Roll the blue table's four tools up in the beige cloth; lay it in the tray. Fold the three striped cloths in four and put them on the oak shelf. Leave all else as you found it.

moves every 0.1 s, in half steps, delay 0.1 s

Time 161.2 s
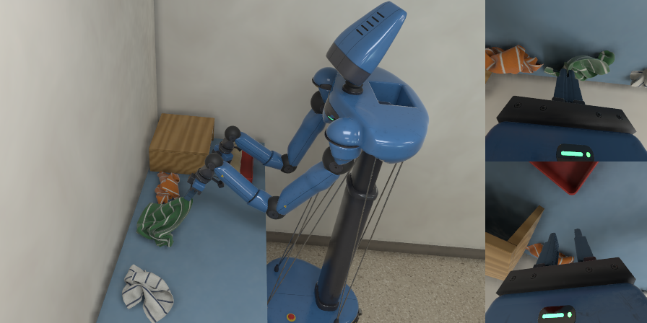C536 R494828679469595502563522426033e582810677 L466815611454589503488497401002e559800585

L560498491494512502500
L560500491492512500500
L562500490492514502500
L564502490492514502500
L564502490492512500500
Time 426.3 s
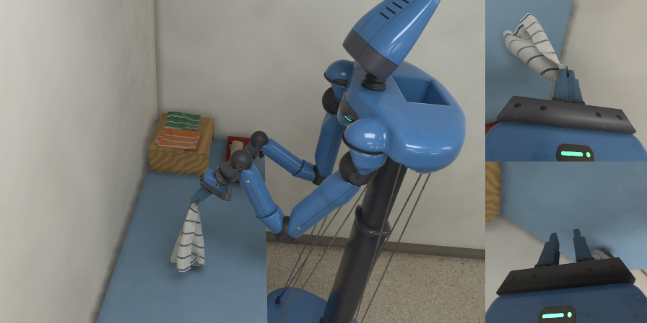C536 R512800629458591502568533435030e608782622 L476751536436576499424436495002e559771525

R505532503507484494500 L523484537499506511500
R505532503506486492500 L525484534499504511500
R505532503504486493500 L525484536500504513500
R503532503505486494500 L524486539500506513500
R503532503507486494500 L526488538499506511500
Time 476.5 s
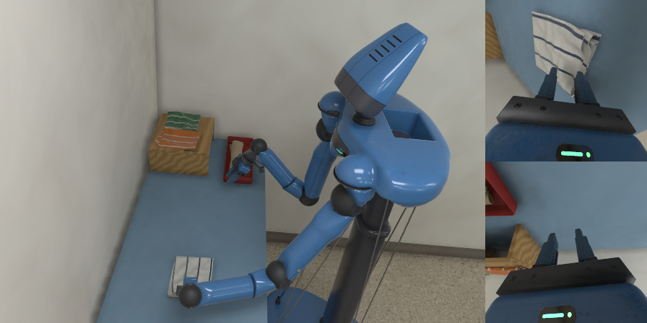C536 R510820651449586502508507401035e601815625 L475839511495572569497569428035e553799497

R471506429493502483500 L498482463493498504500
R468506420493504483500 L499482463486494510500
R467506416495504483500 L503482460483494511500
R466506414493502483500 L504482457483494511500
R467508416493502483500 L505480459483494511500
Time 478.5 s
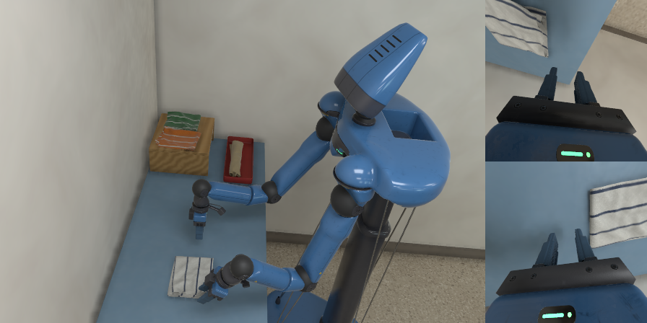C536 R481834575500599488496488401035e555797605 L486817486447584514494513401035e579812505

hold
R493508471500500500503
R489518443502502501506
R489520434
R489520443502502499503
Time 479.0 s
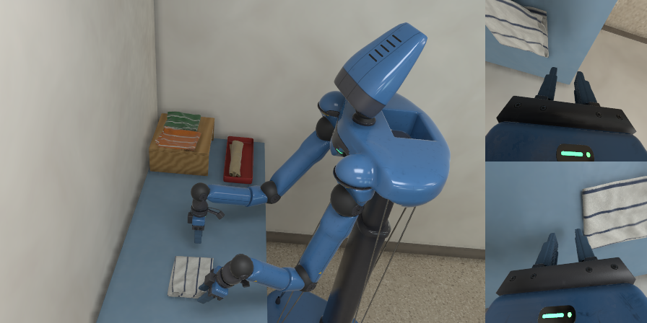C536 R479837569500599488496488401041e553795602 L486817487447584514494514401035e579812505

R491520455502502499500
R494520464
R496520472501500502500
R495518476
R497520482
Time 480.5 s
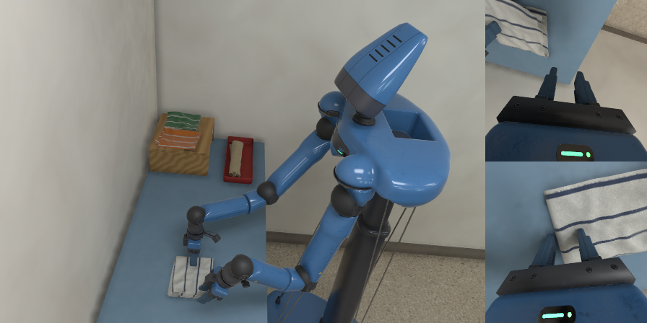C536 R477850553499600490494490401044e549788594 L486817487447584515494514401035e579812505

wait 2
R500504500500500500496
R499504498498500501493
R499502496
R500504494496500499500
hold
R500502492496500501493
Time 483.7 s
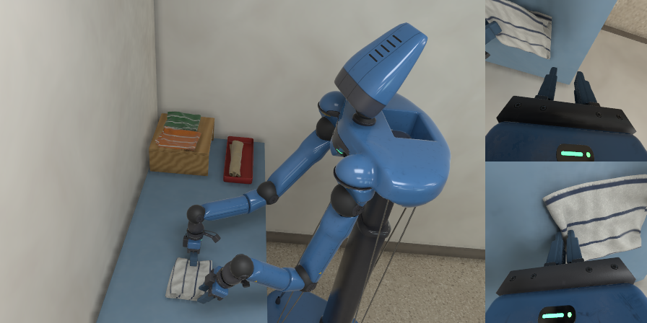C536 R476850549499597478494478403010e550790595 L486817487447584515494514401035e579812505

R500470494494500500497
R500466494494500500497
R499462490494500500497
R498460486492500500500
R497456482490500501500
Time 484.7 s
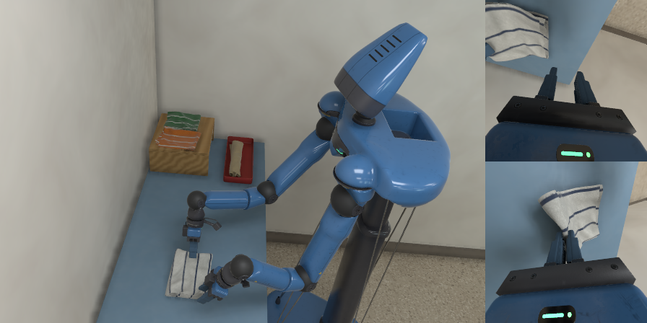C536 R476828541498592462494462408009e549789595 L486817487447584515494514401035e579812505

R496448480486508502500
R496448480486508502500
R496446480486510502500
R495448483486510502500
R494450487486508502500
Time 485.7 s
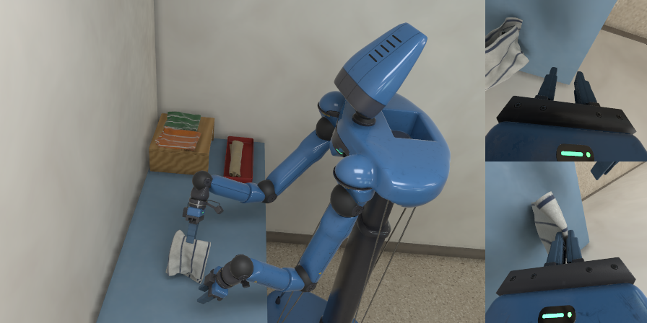C536 R473801534485580442480440422010e548789597 L486817487447584515494514401035e579812505

R491458528488518503500
R489460534489518505500
R488460537487518506500
R488460539487518504500
R489464541488518503500
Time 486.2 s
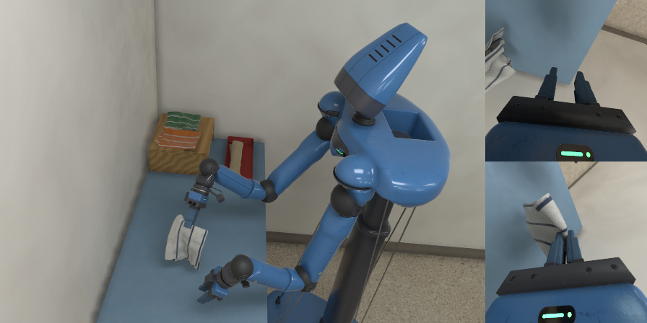C536 R470790543470572438470431434010e550792602 L486817487447584515494514401035e579812505

R488466543489518505500
R488466545491518505500
R489468547495520504500
R487470550497520505500
R487472556495520506500
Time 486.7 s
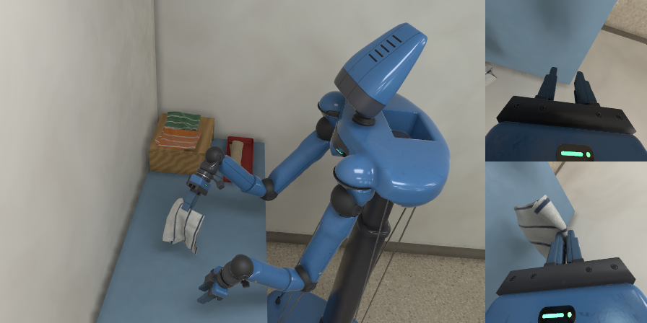C536 R467780555456565438462424447010e551794607 L486817487447584515494514401035e579812505

R486472560495520506500
R488472564495522506500
R487472569495522506500
R487474570497520505500
R487474575497520503500
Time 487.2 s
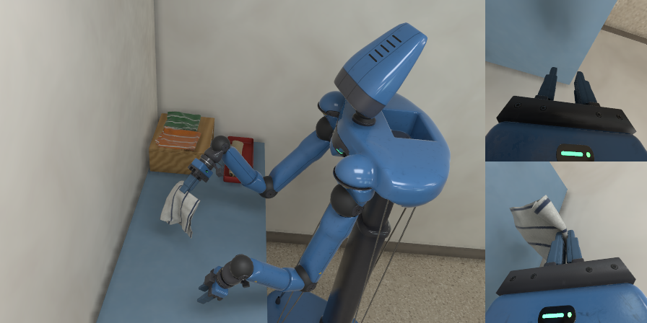C536 R463772572441560446457420458010e551796613 L486817487447584515494514401035e579812505

R486476579495520504500
R486476581495520506500
R486478586495520506500
R486480587495522506500
R487482583497520505500
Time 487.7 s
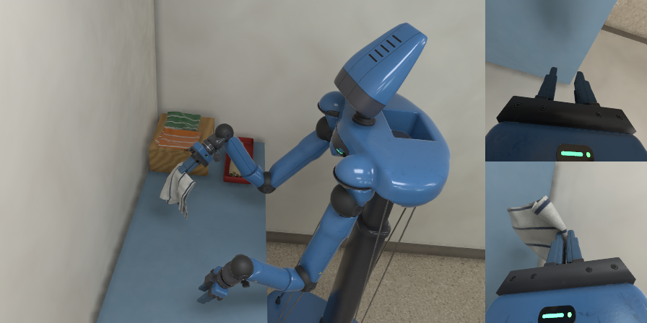C536 R459766594430555455453417470010e551796621 L486817487447584515494514401035e579812505

R492488552499512502500
hold
hold
hold
hold
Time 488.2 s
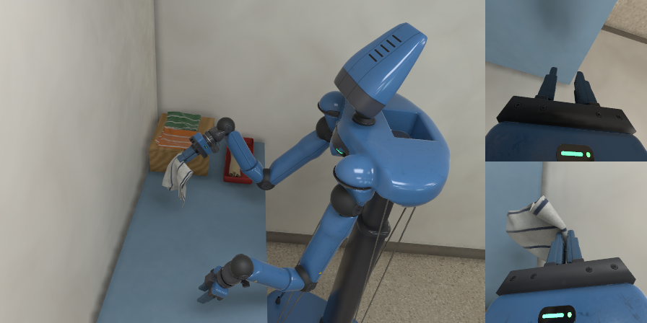C536 R457763606424553462453415476010e551795625 L486817487447584515494514401035e579812505

hold
R501500502
hold
hold
hold
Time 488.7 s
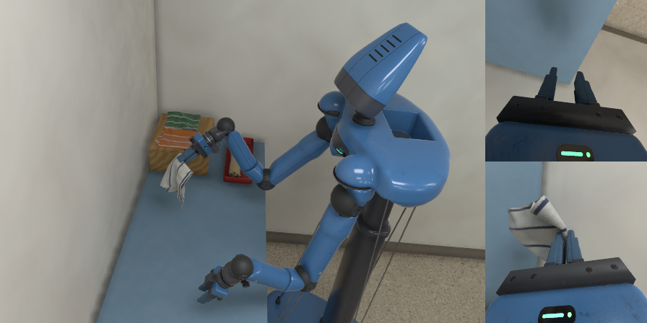C536 R457763606424553462453415476010e551795625 L486817487447584515494514401035e579812505

hold
hold
hold
hold
hold
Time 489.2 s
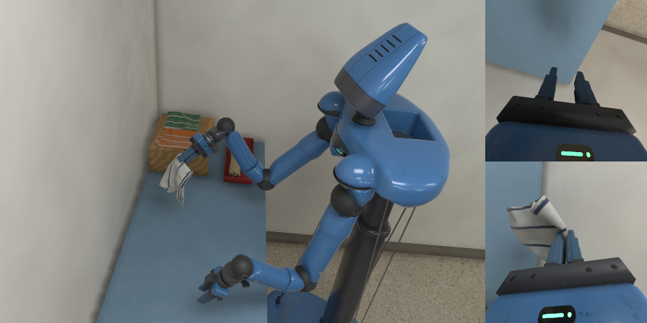C536 R457763606424553462453415476010e551795625 L486817487447584515494514401035e579812505

hold
hold
hold
hold
hold
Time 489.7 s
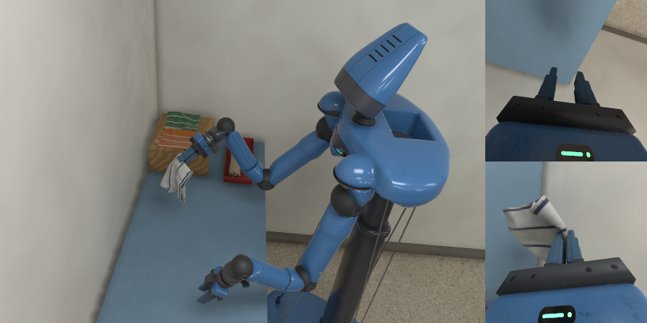C536 R457763606424553462453415476010e551795625 L486817487447584515494514401035e579812505

hold
hold
hold
hold
hold
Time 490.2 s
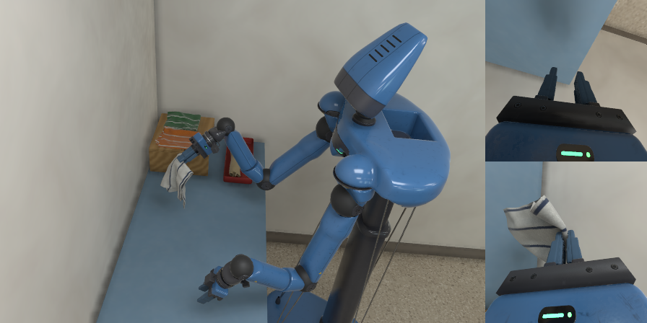C536 R457763606424553462453415476010e551795625 L486817487447584515494514401035e579812505

hold
hold
hold
R494494535501506502500
R487488570499512502500
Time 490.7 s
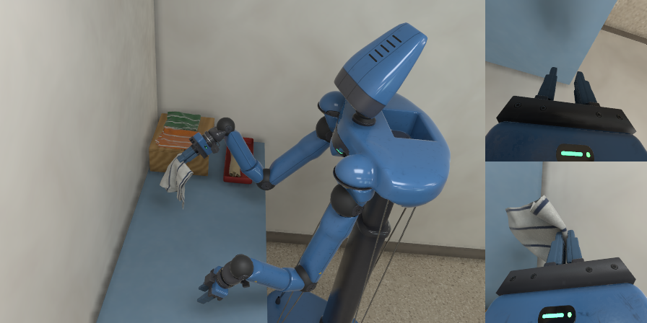C536 R457763607424553462453415476010e550795627 L486817487447584515494514401035e579812505

R485484584499514502500
R485486584499516504500
R484486580499516504500
R483486578499514504500
R483488578499514502500
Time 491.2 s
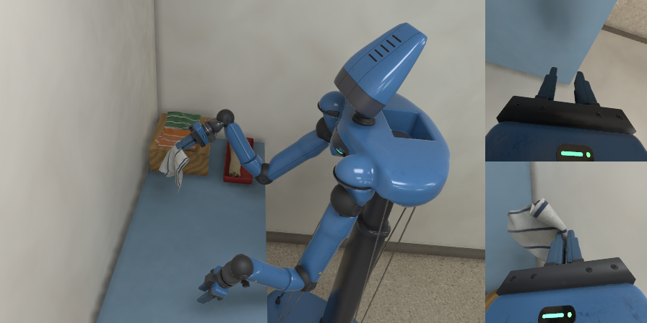C536 R453759629418550472453413484010e549793636 L486817487447584515494514401035e579812505

R483488578499514502500
R483490576501514504500
R483492576501516504500
R481490577499516504500
R481492577499514502500
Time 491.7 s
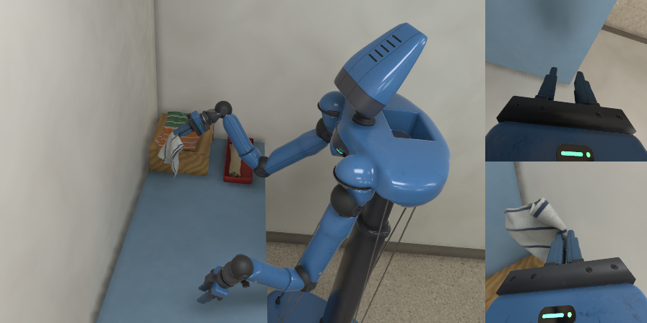C536 R448757651413547484453412491010e547789644 L486817487447584515494514401035e579812505

R480496575499514502500
R480496575499514504500
R480498575501512504500
R478496573501508502500
R476498574501506502500
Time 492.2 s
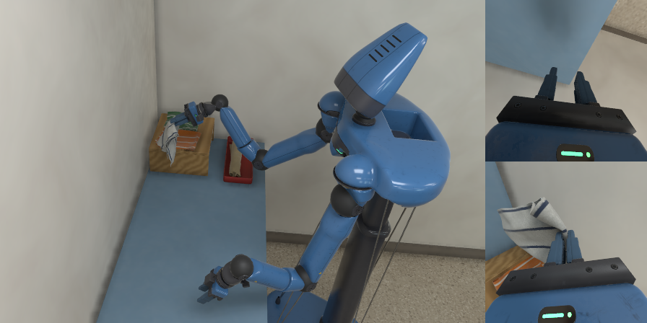C536 R442756670411545493455411497010e546786650 L486817487447584515494514401035e579812505

R476498576501506504500
R475498576499506504500
R474498574499508502500
R473498572501508502500
R475498570501506502500
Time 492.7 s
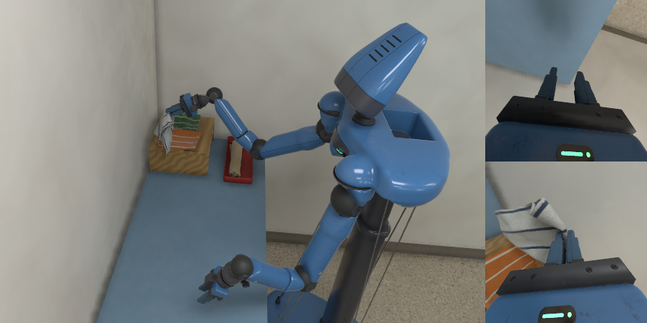C536 R435756691410543498457410500010e543778659 L486817487447584515494514401035e579812505

R474498566501506502500
R474498562501506502500
R476498559501506502500
R477498555501506504500
R478500546501504502500
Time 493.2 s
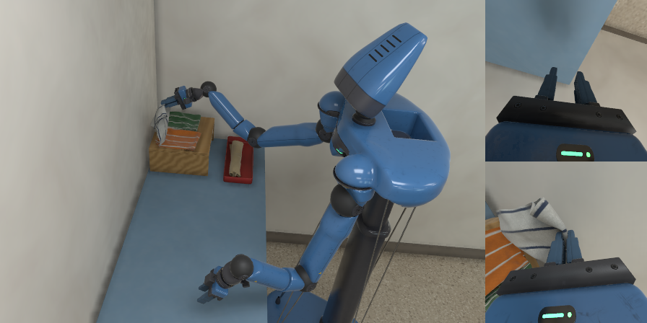C536 R427756709409542503458409502010e540767667 L486817487447584515494514401035e579812505

R480500539
R480502537
R479504535
R482504530
R485504525
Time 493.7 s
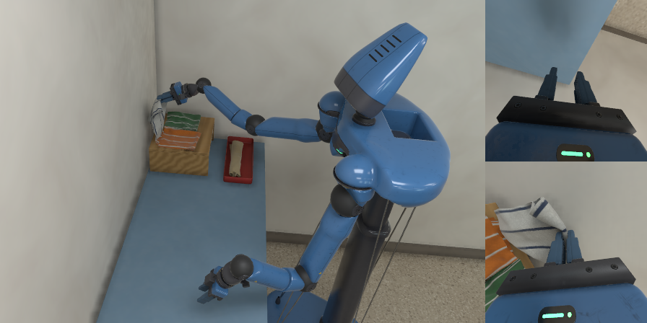C536 R421757721409541505459409502010e537753673 L486817487447584515494514401035e579812505

R490502515
R497500505
hold
hold
hold
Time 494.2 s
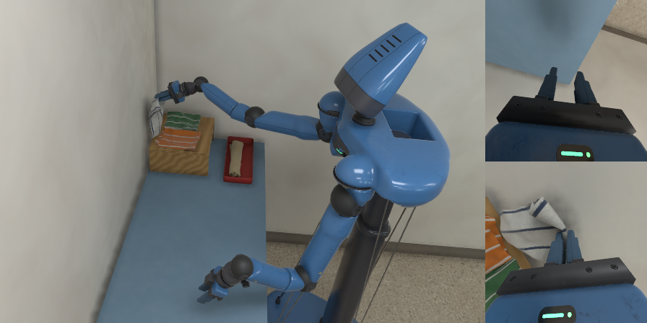C536 R419757725409541505459409502010e536746675 L486817487447584515494514401035e579812505

hold
hold
hold
hold
hold
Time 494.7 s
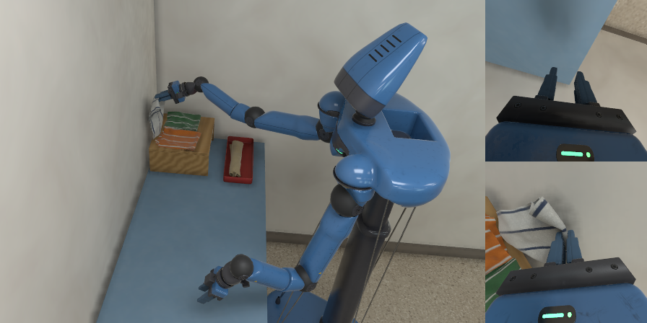C536 R419757725409541505459409502010e536746675 L486817487447584515494514401035e579812505

hold
hold
hold
hold
R509508502
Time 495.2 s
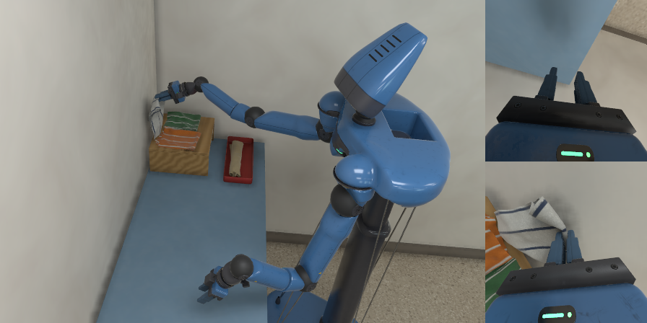C536 R419757725409541505459409502010e536746675 L486817487447584515494514401035e579812505

R518516503499500498500
R520518503
R519516501499500498500
R521516500
R523516500501500496500
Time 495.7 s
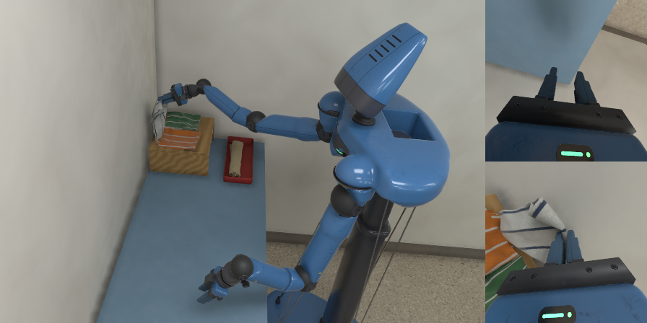C536 R423762725410542505458409503010e539755674 L486817487447584515494514401035e579812505

R520516498500500494500
R516516497
R514518498498500494500
R511518501500500492500
R508518500500500492500
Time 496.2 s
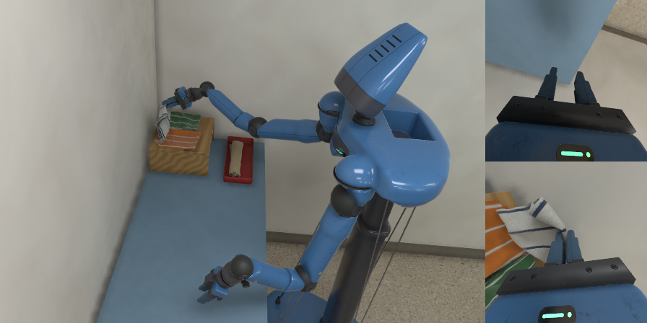C536 R428766725411546505454411503010e541759674 L486817487447584515494514401035e579812505

R506520498500500494500
R506520498500500494500
R504520499500500492500
R502512499
hold
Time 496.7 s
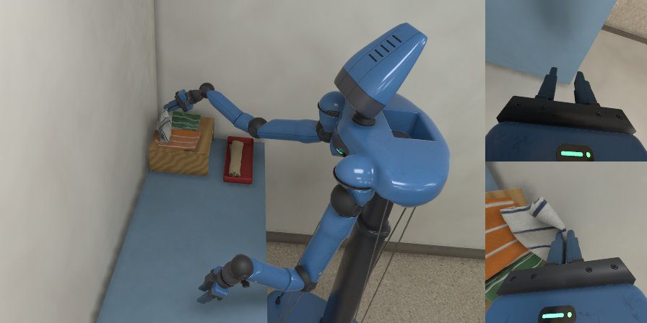C536 R429772725415553505448415503010e541759674 L486817487447584515494514401035e579812505

hold
hold
hold
hold
R502498501
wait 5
R512506499499500498500
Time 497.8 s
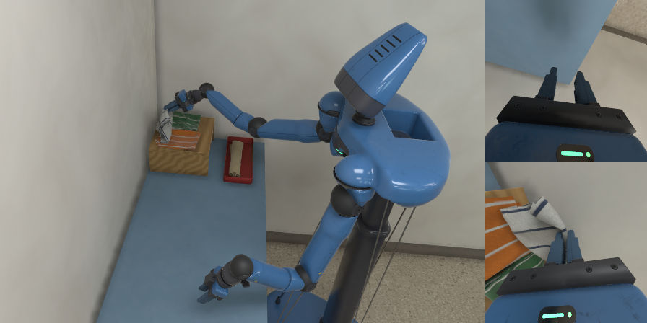C536 R430772725415553505447415503010e541759674 L486817487447584515494514401035e579812505

R522514498499500496500
R529520498499500496500
R529518500501500496500
R527522498500500494500
R527524498498500494500
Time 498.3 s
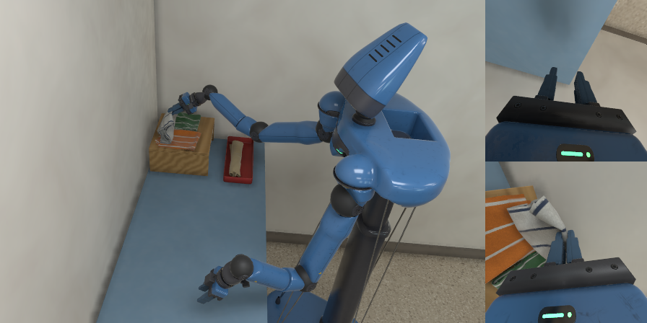C536 R435776725417556505445417503010e544765673 L486817487447584515494514401035e579812505

R527526498500500494500
R529528498500500494500
R527526498498500494500
R527526498498498494500
R527524498501498496500
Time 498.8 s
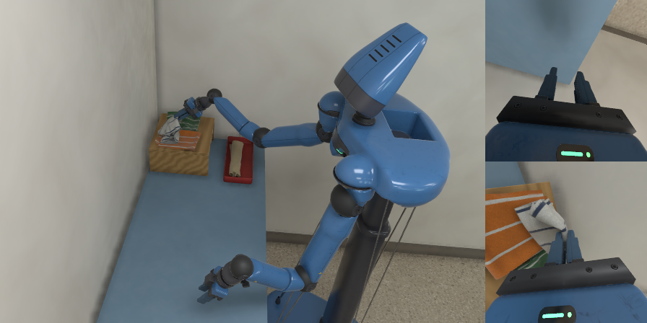C536 R443784724421561504439421504010e548773672 L486817487447584515494514401035e579812505

R524526497501500496500
R522524498500500494500
R524524497
R525524499499500496500
R525526499499500496500
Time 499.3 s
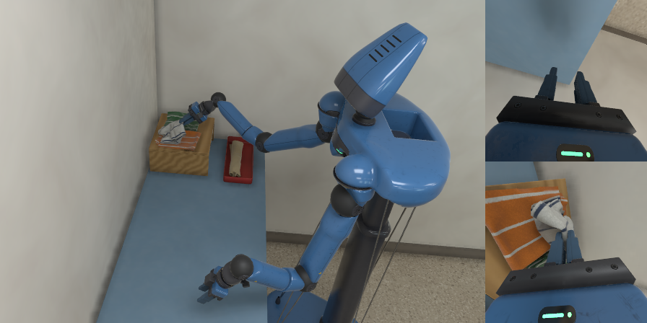C536 R449790724423564504436423503010e552778671 L486817487447584515494514401035e579812505

R523522500501500496500
R520522498500500494500
R512512499
hold
hold
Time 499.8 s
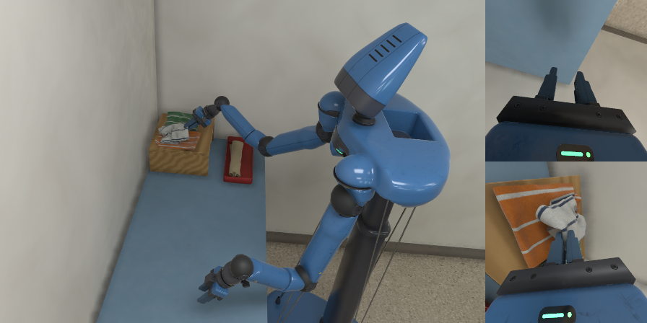C536 R455796723426567504433426504010e555781669 L486817487447584515494514401035e579812505

hold
R513502500
R527504498
R530506497
R529506498
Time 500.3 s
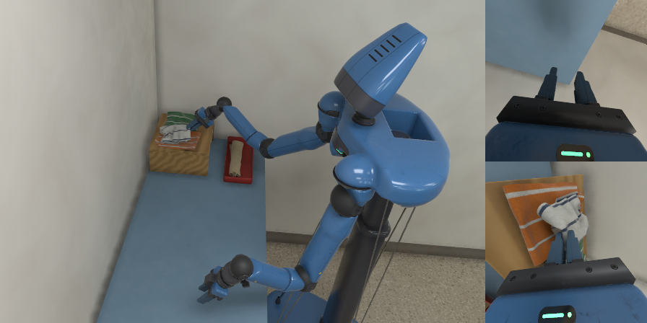C536 R459797723426567504433426504010e556784669 L486817487447584515494514401035e579812505

R529508500
R529510500
R529510498
R526510496
R516506497
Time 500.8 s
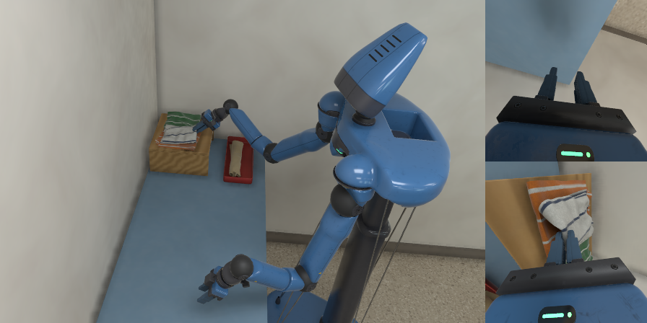C536 R466800723426567504433426504010e562789667 L486817487447584515494514401035e579812505

hold
hold
hold
R504508501
R508516500
R510520499
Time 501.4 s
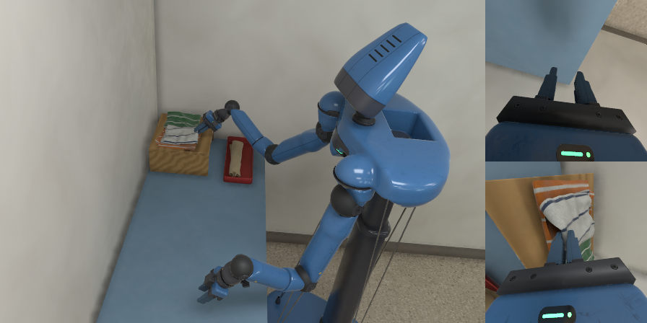C536 R468802723426567504433426504010e564791666 L486817487447584515494514401035e579812505

R510520499
R510520499
R510518499
R506510500
hold
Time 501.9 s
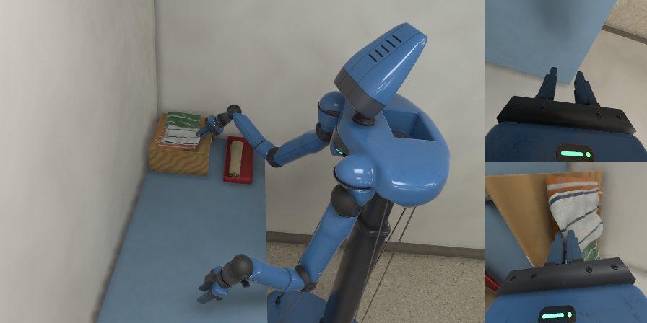C536 R471807722426567504433426504010e566793665 L486817487447584515494514401035e579812505

hold
hold
R494498500500500500510
R490494501
R490492501
R494492500500500500511
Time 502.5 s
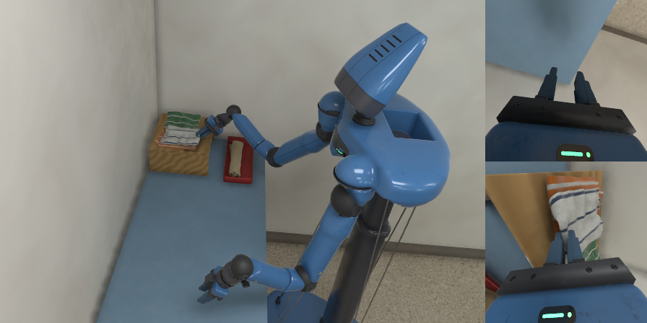C536 R470807722426567504433426504019e566793665 L486817487447584515494514401035e579812505

R498492499
R500490500
R508488500
R518488499
R529486498
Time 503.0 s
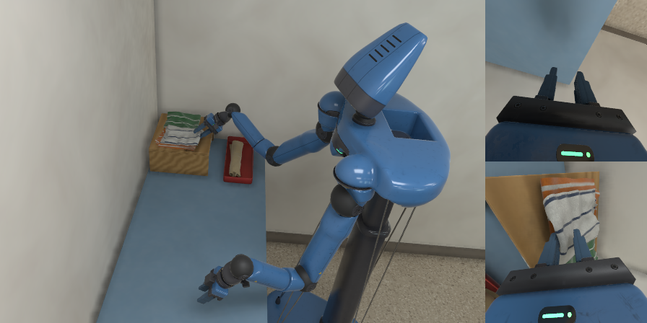C536 R470804722426567504433426504030e566792665 L486817487447584515494514401035e579812505

R535484498
R535482500
R533482499
R527482492509492495500
R523480487518482491500
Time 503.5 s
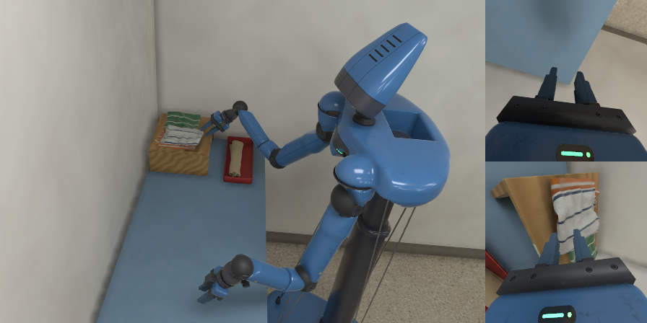C536 R478800722426567504433426504030e569795665 L486817487447584515494514401035e579812505

R523476481521478487500
R521474473523478487500
R518474468521478487500
R515474466521478487500
R511474467521480487500
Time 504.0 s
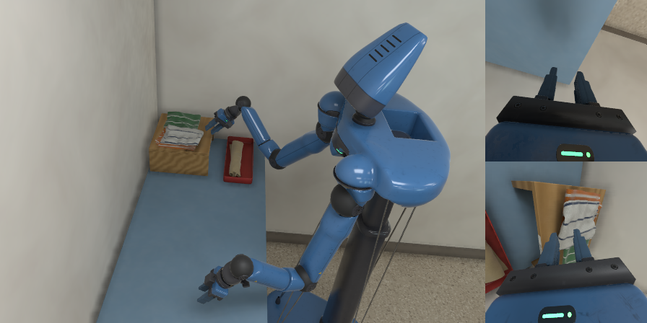C536 R484794716433574504427435476030e568795664 L486817487447584514494514401035e579812505

R507478467521480487500
R502482470523478487500
R498482473523478487500
R495484474521478486500
R492484473521480486500
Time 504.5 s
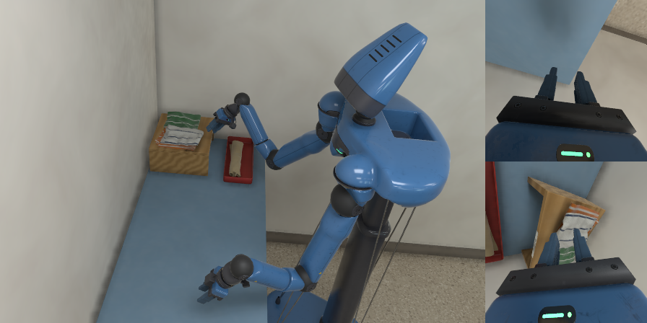C536 R486788707441580509428453449030e564794662 L486817487447584514494514401035e579812505

R488486474521480487500
R484486473521478487500
R480486475521478487500
R476486476521478487500
R472488475521480487500
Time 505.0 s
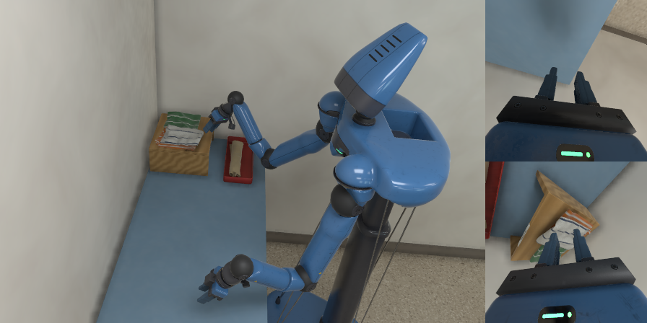C536 R481783699450585515438477425030e555790658 L486817487447584514494514401035e579812505

R470490476521480487500
R465490475521478487500
R466490477522480489500
R479496485513488494500
R493498496
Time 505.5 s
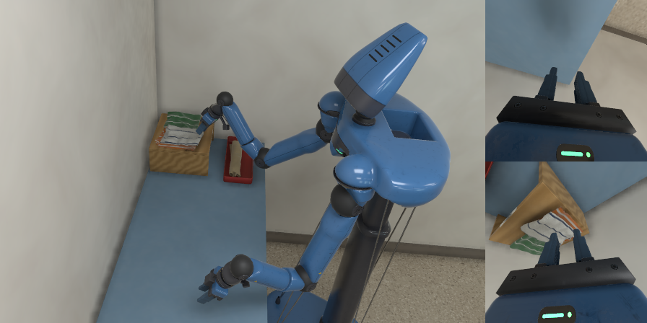C536 R473781693456587523451498413030e549787653 L486817487447584514494514401035e579812505

hold
hold
hold
hold
B500497500
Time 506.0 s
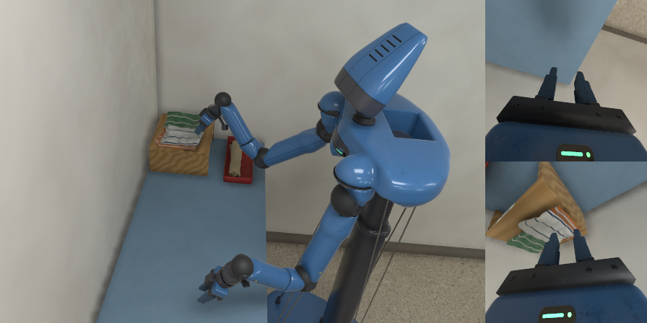C536 R472781693456587523453499412030e548787653 L486817487447584514494514401035e579812505

B500488500
B500475500
B500463500
B500454499
B500449499
